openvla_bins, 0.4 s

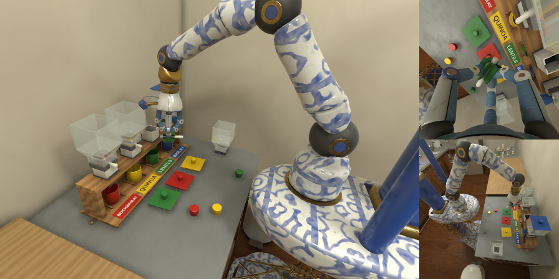R -143 -21 750, -10 89 44, -13 -45 89, 10, tips 0 -17 144, 6 9 140, -6 9 140. Base. Camera 609, 7 -86 -51

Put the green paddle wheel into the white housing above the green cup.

96 93 172 117 179 154 23 128 128 128 128 128 128 128 128 128 128 128 128
